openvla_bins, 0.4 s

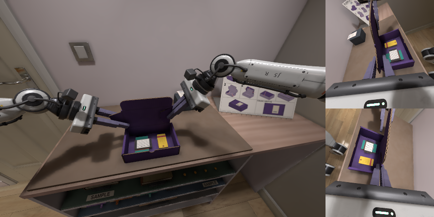R 32 29 469, -56 59 58, -19 -77 61, 4. L -154 57 451, 74 29 60, 18 78 -60, 23. Base. Camera 436, 0 -81 -59

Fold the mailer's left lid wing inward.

128 128 128 128 128 128 0 75 131 123 131 128 128 65 128 128 128
